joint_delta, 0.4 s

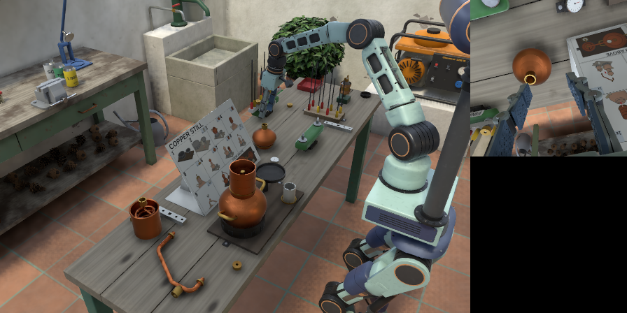R joints 33 42 22 76 -14 55 -12, 634 -194 978, 18 0 -98, -3 100 -1, 59. Torso joints 352. Base. Camera -81 1141 1787, 45 -69 -57, -84 -54 -2

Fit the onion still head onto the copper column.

R519580488426500480466500 B500500500
